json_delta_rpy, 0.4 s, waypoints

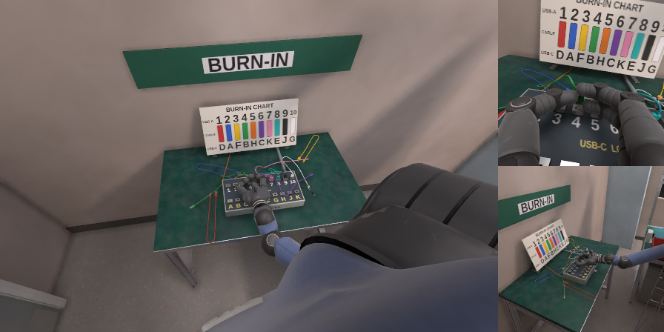R 637 -418 97, 89 -36 -28, -36 -93 6, 1, tips 0 -16 160, 15 1 158, -15 13 161. Base. Head -35 50. Camera 115 -50 953, 53 -36 -77, -57 -82 0

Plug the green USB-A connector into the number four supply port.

{"arm": {"position": {"x": -0.5, "y": 2.8, "z": 0.0}, "rotation": {"roll": -1.0, "pitch": -1.4, "yaw": 1.9}, "grip": 0.00, "thumb": {"thumb_x": 0.0, "thumb_y": 9.6, "thumb_z": -5.8}, "index": {"index_x": 0.0, "index_y": -3.6, "index_z": -2.0}, "middle": {"middle_x": 0.0, "middle_y": -9.3, "middle_z": -4.7}}, "base": {"forward": -0.3, "left": -0.4, "turn_left": 0.0}, "head": {"pan": 0.1, "tilt": -0.1}}
